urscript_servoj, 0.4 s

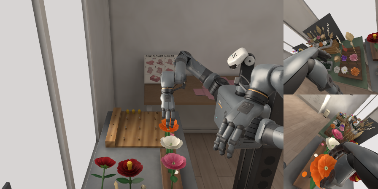R joints 105 73 -76 130 121 -50 -6, 415 13 269, 1 0 -100, 11 99 0, 75, tips 17 1 124, 28 93 125, 6 93 125, -13 40 63. L joints 106 136 -58 103 -84 107 -155, 299 478 472, 1 0 -100, -82 -58 -1, 96, tips 17 13 122, 29 -106 123, 6 -107 125, -18 -107 121. Torso joints 584. Base. Camera 594 1067 910, -3 -91 -42, -100 4 -1
servoj([1.8383, 1.2699, -1.3322, 2.2767, 2.1046, -0.8708, -0.1044]) # right
rq_move(56) # right
set_thumb([0.017, 0.001, 0.124]) # right
set_index([0.028, 0.093, 0.125]) # right
set_middle([0.006, 0.093, 0.125]) # right
set_ring([-0.013, 0.040, 0.063]) # right
servoj([1.8560, 2.3667, -1.0081, 1.8054, -1.4729, 1.8636, -2.7017]) # left
rq_move(0) # left
set_thumb([0.017, 0.013, 0.122]) # left
set_index([0.029, -0.106, 0.123]) # left
set_middle([0.006, -0.107, 0.125]) # left
set_ring([-0.018, -0.107, 0.121]) # left
set_torso([0.584])
set_base([0.000, 0.000, 0.0000])

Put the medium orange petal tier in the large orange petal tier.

servoj([1.8309, 1.2600, -1.3407, 2.2738, 2.0887, -0.8617, -0.1016]) # right
rq_move(95) # right
set_thumb([0.017, 0.004, 0.124]) # right
set_index([0.028, 0.091, 0.125]) # right
set_middle([0.006, 0.092, 0.125]) # right
set_base([0.000, 0.000, 0.0002])
